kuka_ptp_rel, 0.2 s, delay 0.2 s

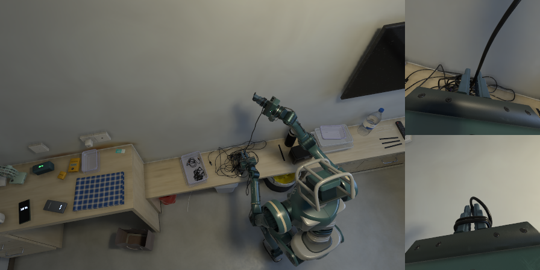R joints 99 -10 -26 69 21 -58 -61, 586 83 835, 83 52 18, -8 -21 98, 9. L joints 11 6 -24 93 -29 -29 38, 599 103 167, 97 -12 -21, -13 -99 0, 12. Torso joints 182. Base. Camera -151 631 1998, 48 -15 -86, -40 -91 -7

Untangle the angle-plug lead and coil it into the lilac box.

R: PTP_REL {A1 0.07, A2 -0.02, A3 0.02, A4 -0.07, A5 0.01, A6 0.00, A7 -0.02}
R: GRIP(0.0)
L: PTP_REL {A1 1.22, A2 -0.24, A3 -0.16, A4 -1.67, A5 -0.23, A6 0.38, A7 0.57}
L: GRIP(11.9)
